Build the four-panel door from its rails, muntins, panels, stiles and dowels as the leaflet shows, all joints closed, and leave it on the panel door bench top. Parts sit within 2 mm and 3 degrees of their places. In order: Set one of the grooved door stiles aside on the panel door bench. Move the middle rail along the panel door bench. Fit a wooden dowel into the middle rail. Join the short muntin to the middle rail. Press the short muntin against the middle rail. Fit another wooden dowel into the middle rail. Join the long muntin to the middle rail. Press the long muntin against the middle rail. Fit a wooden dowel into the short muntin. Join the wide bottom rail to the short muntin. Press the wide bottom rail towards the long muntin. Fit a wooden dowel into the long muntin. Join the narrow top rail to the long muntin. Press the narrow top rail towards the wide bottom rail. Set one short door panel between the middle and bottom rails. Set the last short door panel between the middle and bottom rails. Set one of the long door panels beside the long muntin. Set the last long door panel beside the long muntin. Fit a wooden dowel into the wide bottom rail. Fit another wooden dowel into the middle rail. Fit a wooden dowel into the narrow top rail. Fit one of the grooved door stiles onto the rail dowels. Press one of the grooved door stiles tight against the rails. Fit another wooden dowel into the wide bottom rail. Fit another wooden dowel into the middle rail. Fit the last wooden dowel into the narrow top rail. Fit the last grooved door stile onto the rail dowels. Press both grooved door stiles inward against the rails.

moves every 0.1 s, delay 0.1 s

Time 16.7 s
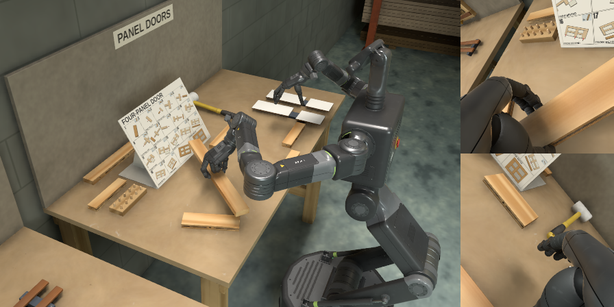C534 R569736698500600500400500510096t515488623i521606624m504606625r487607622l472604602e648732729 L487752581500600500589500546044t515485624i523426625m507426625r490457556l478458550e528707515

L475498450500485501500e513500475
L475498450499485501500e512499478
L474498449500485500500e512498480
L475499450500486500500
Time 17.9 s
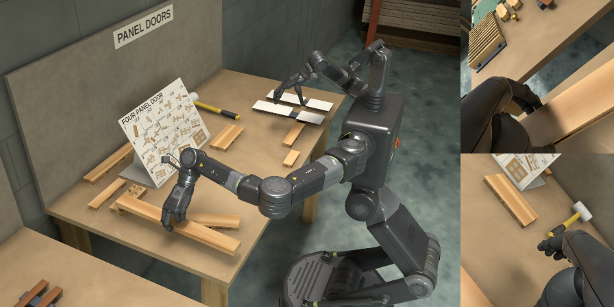C534 R569736698500600500400500510096t515488623i521606624m504606625r487607622l472604602e648732729 L457756521500600500547500588044t515485624i523426625m507426625r490457556l478458550e536708500

L490518482500494501500
L496522491
L499520498
L501516500
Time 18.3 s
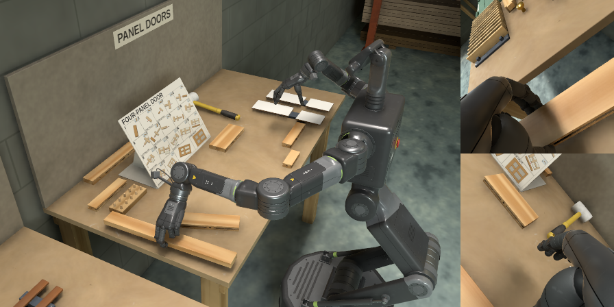C534 R568736698500600500400500510096t515488623i521606624m504606625r487607622l472604602e648732729 L454765514500600500541500591044t515485624i523426625m507426625r490457556l478458550e535711502

L501511501
L501506501
L501501501500499500500
hold
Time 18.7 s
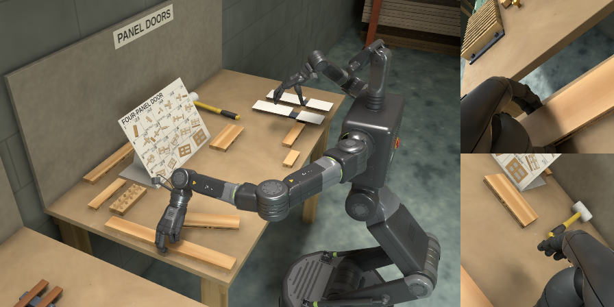C534 R568736698500600500400500510096t515488623i521606624m504606625r487607622l472604602e648732729 L453770514500600500541500591044t515485624i523426625m507426625r490457556l478458550e535713502

hold
Lt501467491i499516496
hold
hold
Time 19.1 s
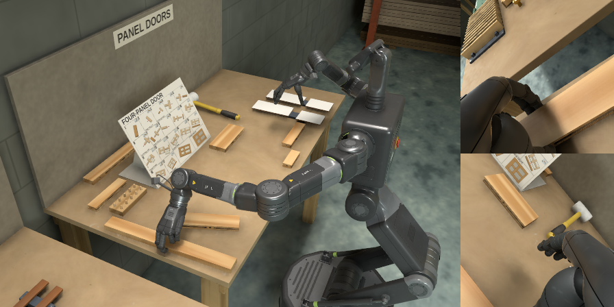C534 R569736698500600500400500510096t515488623i521606624m504606625r487607622l472604602e648732729 L453770514500600500540500592044t515485624i524426625m507426625r490457556l478458550e535713503

hold
L502497501
hold
hold
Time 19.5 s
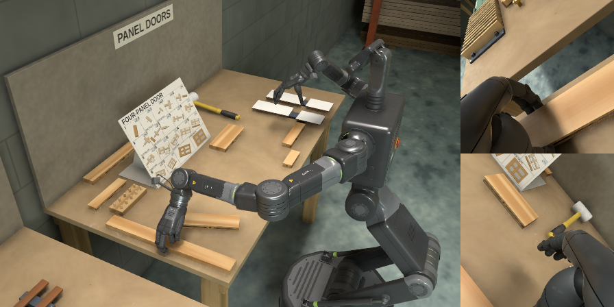C534 R568736698500600500400500510096t515488623i521606624m504606625r487607622l472604602e648732729 L454770514500600500540500592044t514485624i524426625m507426625r490457556l478458550e535713502

hold
L501499500t502483498i499508499m499509498
Lt499500500i500501500m500501500
L502498501t500501500i500499500m500499500
Lt500501500i500498500m500498500
Lt500501500i500498500m500498500
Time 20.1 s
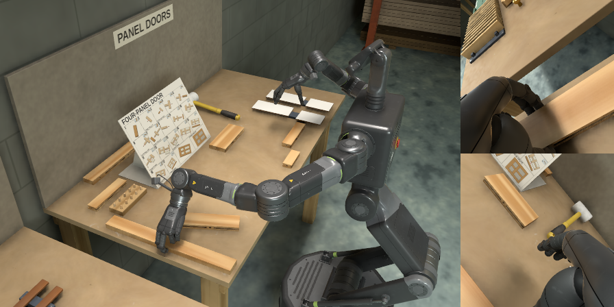C534 R569736698500600500400500510096t515488623i521606624m504606625r487607622l472604602e648732729 L454770514500600500540500592048t514487624i524425625m507424625r490457556l478458550e535713502

Lt500502500i500497500m500498500
Lt500506500i500492500m500492500r500502504l500501503
Lt501507500i500490500m500490500
Lt501505500r500502507l501502506
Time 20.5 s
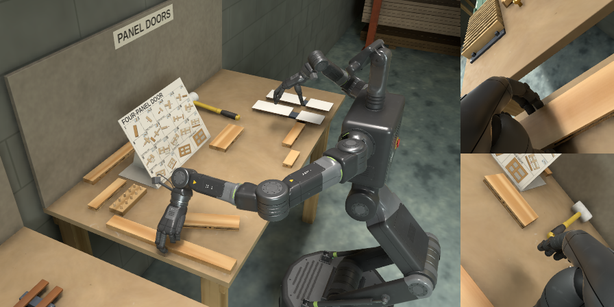C534 R569736698500600500400500510096t515488623i521606624m504606625r487607622l472604602e648732729 L454770514500600500540500592057t514491625i524419625m507419625r490458558l478459552e535713502

Lt501502500l501501503
hold
Lr500500502l500500502
L501495500r500500502
L501488500t500499500
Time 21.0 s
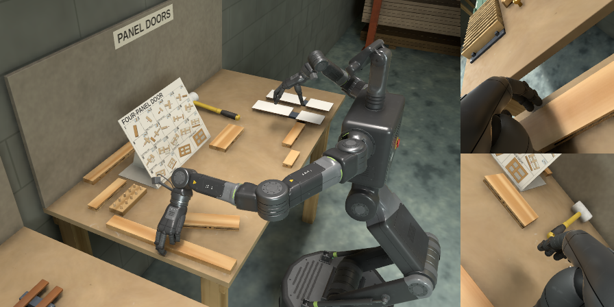C534 R569736698500600500400500510096t515488623i521606624m504606625r487607622l472604602e648732729 L454770514500600500540500592066t515494625i524413625m507413625r490459563l479460556e535713502

L500478500r500500502l500500502
L501471501
L502470501500503500500t500505500i500494500m500495500
L504474502500506500500l501501501
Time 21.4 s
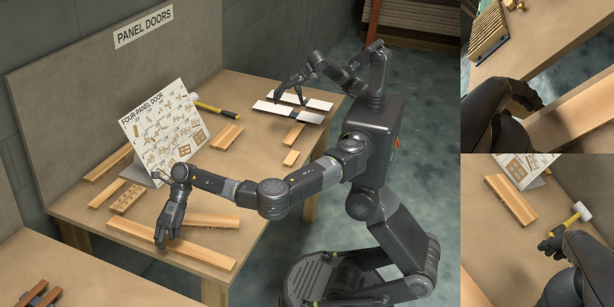C534 R569736698500600500400500510096t515488623i521606624m504606625r487607622l472604602e648732729 L454761514500600500540500592066t515494625i524413625m507413625r490459566l478460559e536710501

L505482503500510500500
L507490505500514500500
L509496506500518500500
L509499506500519500500
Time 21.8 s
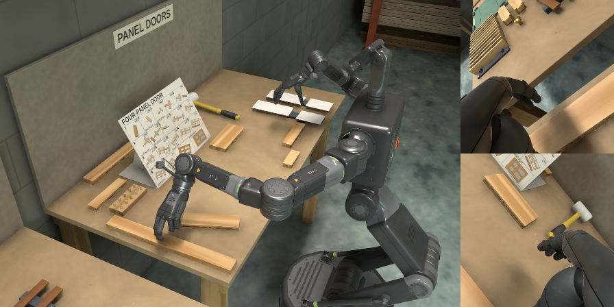C534 R569736698500600500400500510096t515488623i521606624m504606625r487607622l472604602e648732729 L456755516500600500555500584076t515499625i524408625m507408625r490459566l479461560e540709496

L509500506500520500500
L509500507500520500500
L510499507500520500500
L509499507500519500500
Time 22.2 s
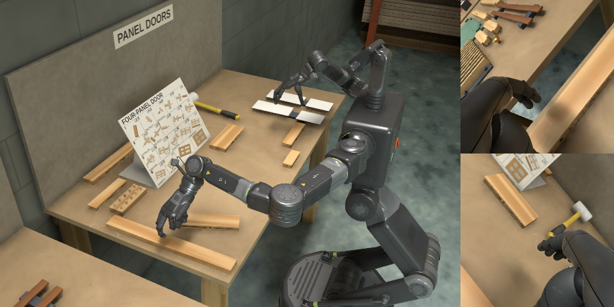C534 R569736698500600500400500510096t515488623i521606624m504606625r487607622l472604602e648732729 L459755518500600500576500565076t515499625i524408625m507408625r490459566l479461560e546709490

L509499507500519500500
L509499507500520500500
L509499507501520500500
L509499506501519500500
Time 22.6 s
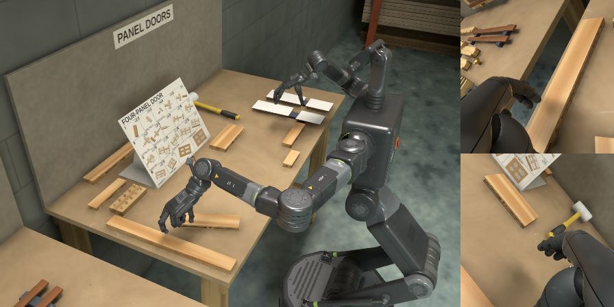C534 R569736698500600500400500510096t515488623i521606624m504606625r487607622l472604602e648732729 L462755521500600499589500545076t515499625i524408625m507408625r490459566l479461560e550708487

L509499506500520500500
L509498506500520500500
L509499507500519500500
L509499507500519500500
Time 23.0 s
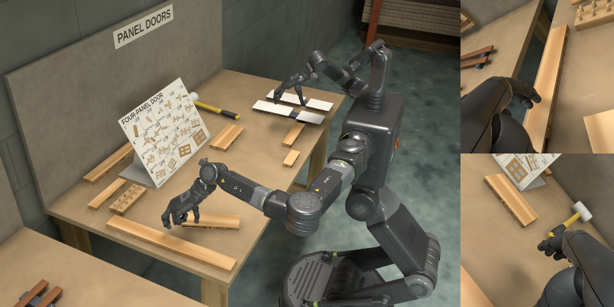C534 R569736698500600500400500510096t515488623i521606624m504606625r487607622l472604602e648732729 L466755523500600500598500518076t515499625i524408625m507408625r490459566l479461560e555708483

L509499507500519500500
L509498507501520500500
L509499507501520500500
L508499506500519500500
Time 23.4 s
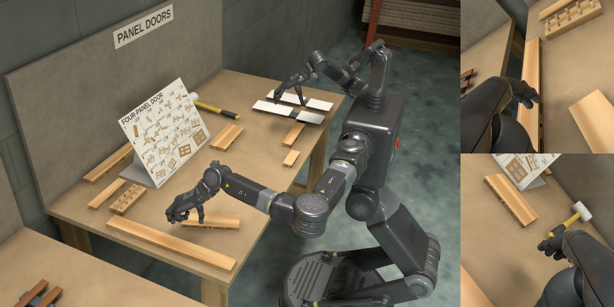C534 R569736698500600500400500510096t515488623i521606624m504606625r487607622l472604602e648732729 L469755526500600500600500490076t515499625i524408625m507408625r490459566l479461560e559707480

L508499507500519500500
L509499507500520500500
L509499507500520500500
L509499507500520500500
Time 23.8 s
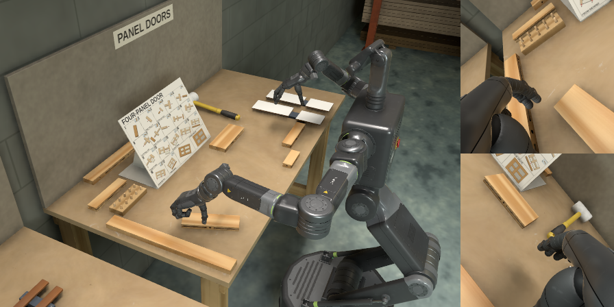C534 R569736698500600500400500510096t515488623i521606624m504606625r487607622l472604602e648732729 L472755529500600500593500463076t515499625i524408625m507408625r490459566l479461560e561707479

L508499507500519500500
L508499506500519500500
L509499507500520500500
L509499507500520500500
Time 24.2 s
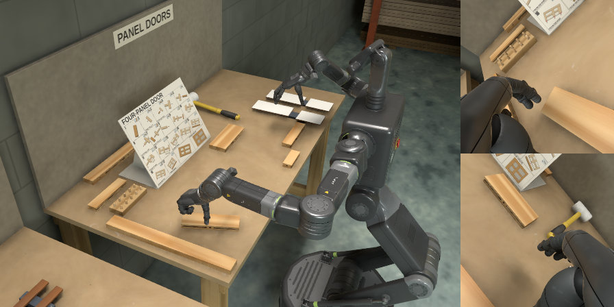C534 R569736698500600500400500510096t515488623i521606624m504606625r487607622l472604602e648732729 L476755532500600500577500437076t515499625i524408625m507408625r490459566l479461560e562707478

L509499507500520500500
L509500507500520500500
L509500507500520500500
L508501507500519500500
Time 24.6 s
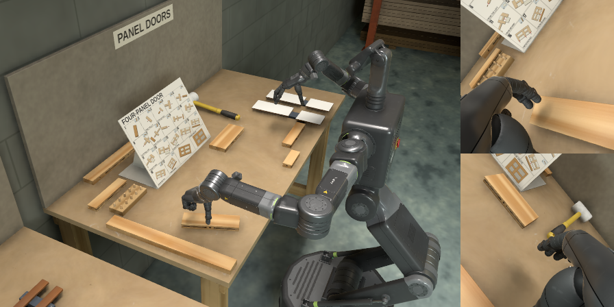C534 R569736698500600500400500510096t515488623i521606624m504606625r487607622l472604602e648732729 L479755534499600500559500419076t515499625i524408625m507408625r490459566l479461560e561707479

L508501507500519500500
L509502507500520499500
L509502507500520499500
L509502507500520500500
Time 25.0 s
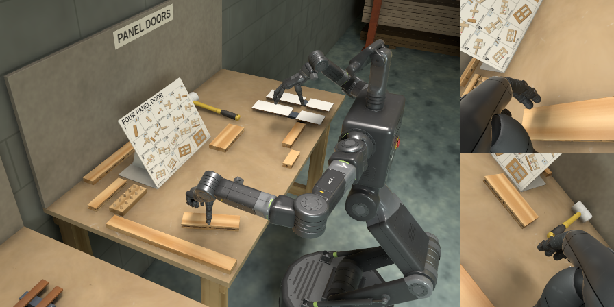C534 R569736698500600500400500510096t515488623i521606624m504606625r487607622l472604602e648732729 L483756537500600500531500405076t515499625i524408625m507408625r490459566l479461560e557708481

L508502507500519500500e490499506
L509502507500519500500e490498506
L507501507500517500500
L506502505499514500500
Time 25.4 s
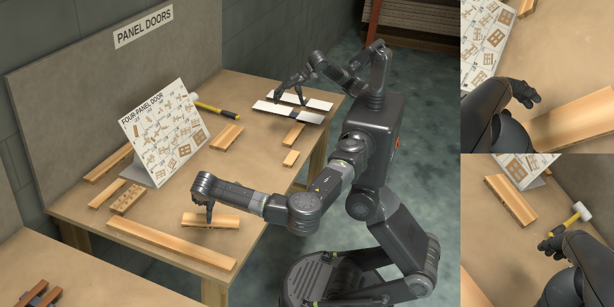C534 R569736698500600500400500510096t515488623i521606624m504606625r487607622l472604602e648732729 L486757540499600500504501400076t515499625i524408625m507408625r490459566l479461560e553708484

L504501503499509500500
hold
hold
hold
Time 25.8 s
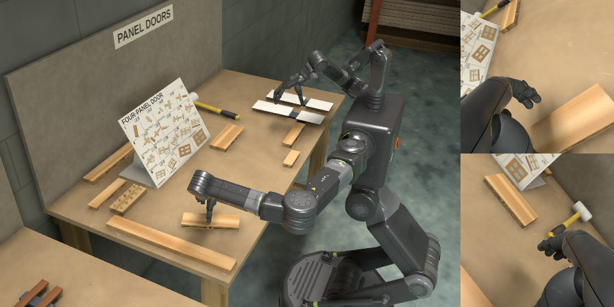C534 R569736698500600500400500510096t515488623i521606624m504606625r487607622l472604602e648732729 L488758541499600500493500400076t515499625i524408625m507408625r490459566l479461560e552708485

L501499501
L501500501
L501504501
L501509500
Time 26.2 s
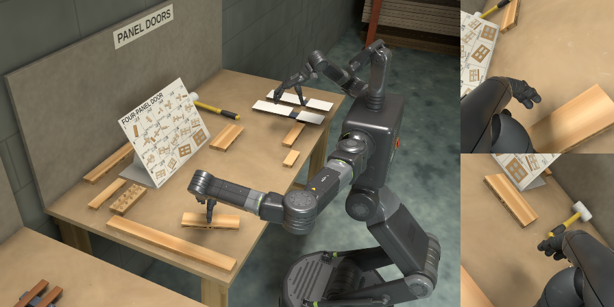C534 R569736698500600500400500510096t515488623i521606624m504606625r487607622l472604602e648732729 L488758541499600500494500400076t515499625i524408625m507408625r490459566l479461560e552708485

L501514501
L501516501500500499500
L501517501
L500516501
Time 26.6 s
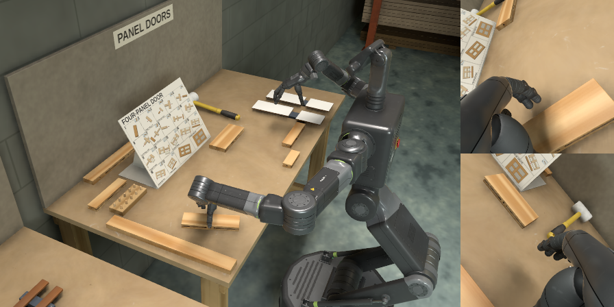C534 R569736698500600500400500510096t515488623i521606624m504606625r487607622l472604602e648732729 L488764541501600500494500400076t515499625i524408625m507408625r490459566l479461560e552709485

L500513501
L501509500
L501504500
hold
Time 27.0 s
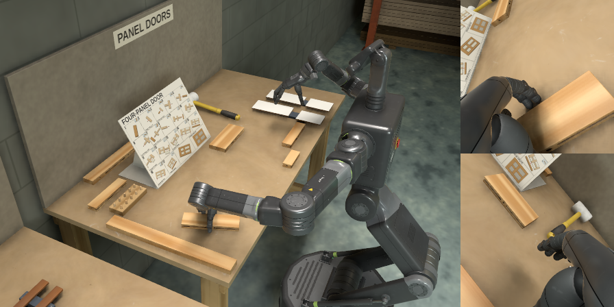C534 R569736698500600500400500510096t515488623i521606624m504606625r487607622l472604602e648732729 L488770541501600500494500400076t515499625i524408625m507408625r490459566l479461560e551710486

hold
Lt500498500i500503500m500503500
Lt500492500i500508500m500508500
Lt500489500i500512500m500512500
Lt500489500i500512500m500512500
Lt500490500i500511500m500507500
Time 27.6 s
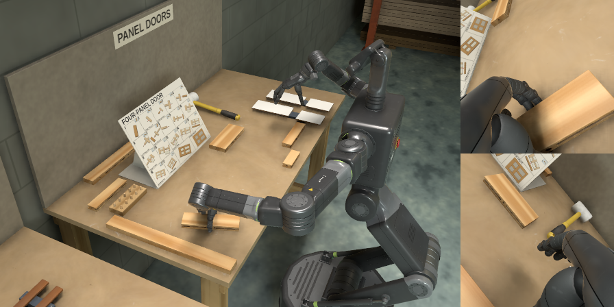C534 R569736698500600500400500510096t515488623i521606624m504606625r487607622l472604602e648732729 L488770541501600500494500400059t515491625i524417625m507417625r490459566l479461560e551710486

Lt500501500i499500500m499500500
Lt501487499i499504500m499505499r500500498l500499499
Lt502474496i499510498m499511497r500500497l500500497
L500498501t503465493i499516498m500516496
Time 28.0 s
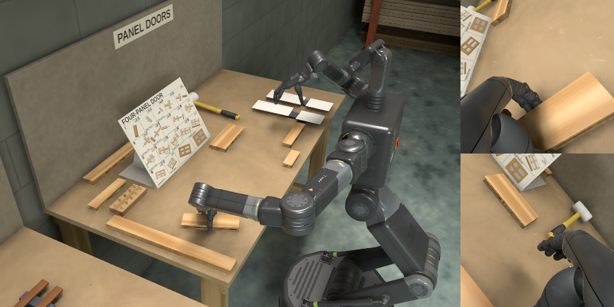C534 R569736698500600500400500510096t515488623i521606624m504606625r487607622l472604602e648732729 L488770541501600500494500400055t515489625i524419626m506419626r490459565l479461559e551710486

L500493501t502468493i499516497r500500497l501500497
L500487501t502466492i498519497m500519495r500500497l501499497
L501480500
L501475500r499500497l500500498
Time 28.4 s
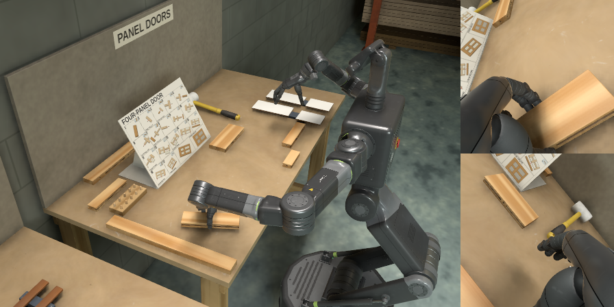C534 R569736698500600500400500510096t515488623i521606624m504606625r487607622l472604602e648732729 L488767541501600500494500400053t515487624i524420625m507420625r491460561l479460555e551710486

L501472501l500500498
L501473501r500500497l500500498
L500478501
L500483500t502467492r500499498l500499498
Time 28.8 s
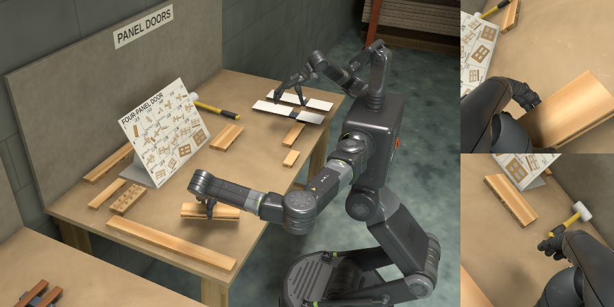C534 R569736698500600500400500510096t515488623i521606624m504606625r487607622l472604602e648732729 L488756541500600500494500400053t515487624i523420625m507420625r490460558l479460553e552708485

L500490500
L501495500
Lt502468493i499518497m499518495r500499499l500499499
hold
hold
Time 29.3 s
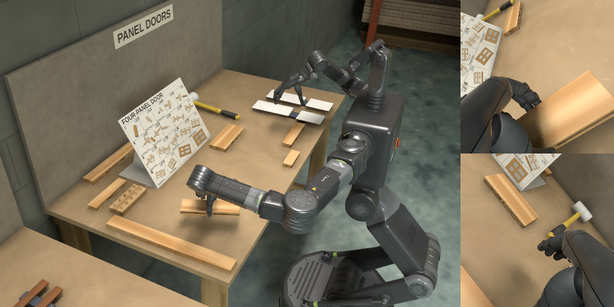C534 R569736698500600500400500510096t515488623i521606624m504606625r487607622l472604602e648732729 L488754541500600500494500400053t515487624i524420625m507420625r490458557l478459551e552708485

Lr499498499
hold
L500500501
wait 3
L506500512501502500500t503469493
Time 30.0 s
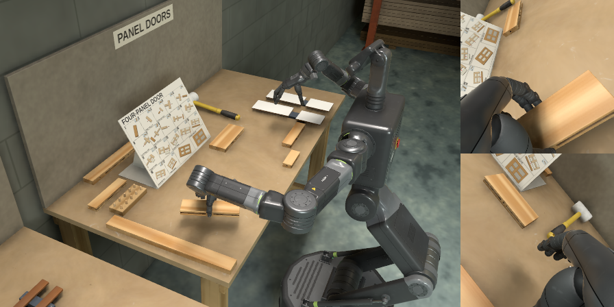C534 R569736698500600500400500510096t515488623i521606624m504606625r487607622l472604602e648732729 L488754541501600500494500400053t515487624i524420625m506420625r490457556l478458550e552708485

L512501523501504500500
L519503536500507500500
L522504543500508501500
L525504548500509501500e489499509
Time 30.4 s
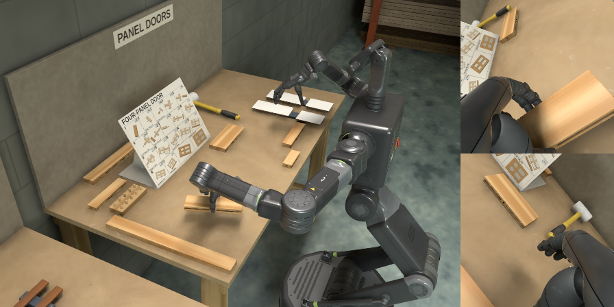C534 R569736698500600500400500510096t515488623i521606624m504606625r487607622l472604602e648732729 L493755551501600500487500401053t515488624i524420625m506420625r490457556l478458550e549709487

L526505549500509500500e487500512
L526504550500509500500e483500516
L527506550501509500500
L526505549501509500500
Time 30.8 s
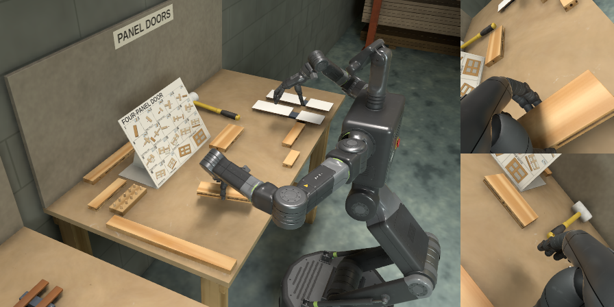C534 R569736698500600500400500510096t515488623i521606624m504606625r487607622l472604602e649732729 L501757569500600500476500403053t515488624i524420625m506420625r490457556l478458550e545709491

L526505549500509500500
L526505549500509500500
L525506547501509500500e479503530
L522509540501507500500e482502528
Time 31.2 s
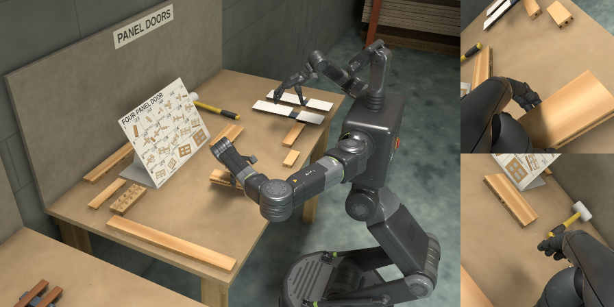C534 R569736698500600500400500510096t515488623i521606624m504606625r487607622l472604602e648732729 L511760590500600500463500407053t515488624i524420625m506420625r490457556l478458550e536711501

L517512531501506500500
L510515518
L505515507
L502512501500500500500t501469493i498517497m500517495
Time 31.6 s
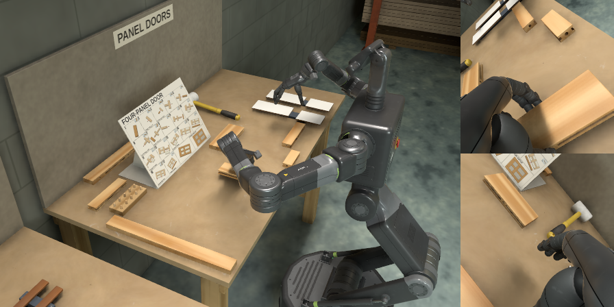C534 R569736698500600500400500510096t515488623i521606624m504606625r487607622l472604602e648732729 L518766603500600500456500410053t515488624i524420625m506420625r490457556l478458550e530713510

L501508499
hold
hold
hold
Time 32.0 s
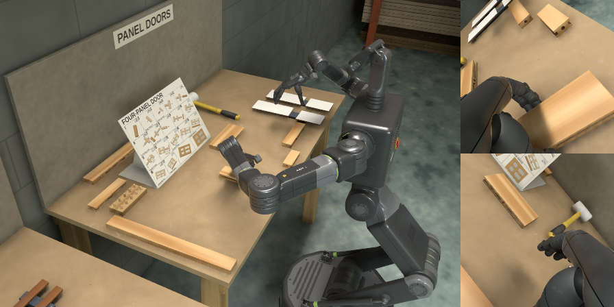C534 R569736698500600500400500510096t515488623i521606624m504606625r487607622l472604602e648732729 L518770603500600500455500410053t514488624i524420625m507420625r490457556l478458550e530714511

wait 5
L500499499t501484498i499509499m499509498
Lt500501500i500501500m500501500
Li500499500m500499500
Lt500501500i500498500m500498500
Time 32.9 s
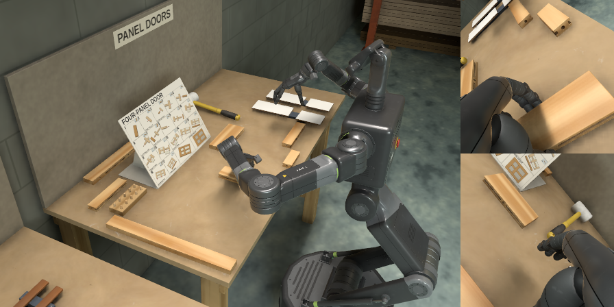C534 R569736698500600500400500510096t515488623i521606624m504606625r487607622l472604602e648732729 L518770603500600500455501410056t514490624i524420625m507420625r490457556l478458550e530714511

Li500497500m500497500
Lt500501500i500497500m500497500
Lt501507500i500492500m500492500r500502504l500501503
Lt501511500i500490500m500491500r500501503
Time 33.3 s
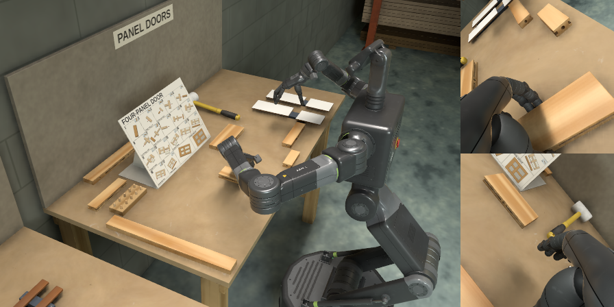C534 R569736698500600500400500510096t515488623i521606624m504606625r487607622l472604602e648732729 L518769603500600500455501410061t514492624i524416625m507416625r490457556l478458551e530714511

Lt501507500i500493500r500502507l501502506
Lt500502500r500500504l501501503
Lr500500504
Lt500499500r500500502l500500502
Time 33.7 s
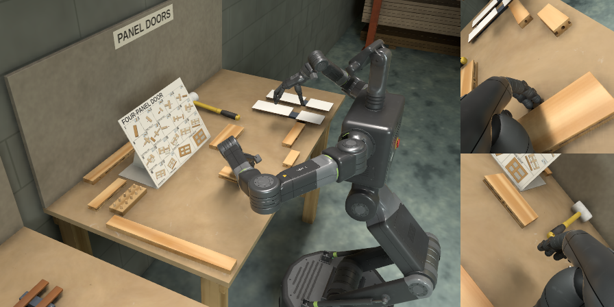C534 R569736698500600500400500510096t515488623i521606624m504606625r487607622l472604602e648732729 L518769603500600500455501410077t515499624i524408625m507408625r490458562l479460556e530714511

L501495499r500500502l500500503
L501488499l500500502
L501478499r500501501l500500502
L501471500r500501501l501500501
